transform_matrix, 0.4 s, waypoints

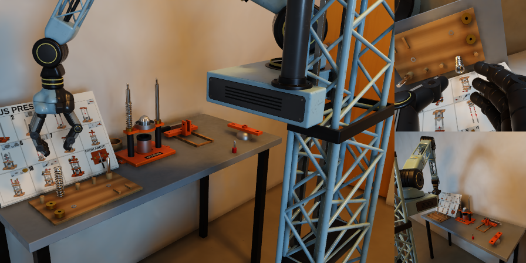R 564 472 182, 1 5 -100, 35 94 5, 40, tips 0 -33 176, 30 31 179, 0 31 178, -30 30 178. Base. Camera -520 963 629, 66 -67 -34, -71 -71 1
matrix: -0.938 0.345 0.014 0.564 0.345 0.937 0.052 0.472 0.005 0.054 -0.999 0.182; gripper: 0.040; thumb: 0.000 -0.033 0.176; index: 0.030 0.031 0.179; middle: 0.000 0.031 0.178; ring: -0.030 0.030 0.178
base: 0.000 0.000 0.000

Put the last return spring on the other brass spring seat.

matrix: -0.939 0.344 0.020 0.566 0.345 0.937 0.057 0.473 0.001 0.061 -0.998 0.105; thumb: 0.000 -0.032 0.176; index: 0.030 0.031 0.178
